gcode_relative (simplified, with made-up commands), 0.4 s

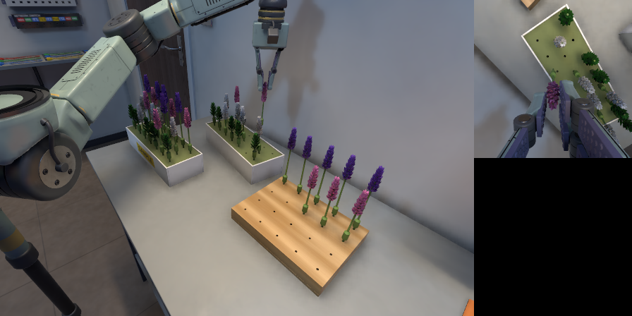R 770 29 261, 0 0 -100, -78 63 0, 14. Base. Camera 297 -447 461, 52 64 -56, 79 -61 2

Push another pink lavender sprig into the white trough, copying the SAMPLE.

G91 G1 X0.5 Y13.1 Z-1.2 A0.0 B0.0 C0.0 S10.6
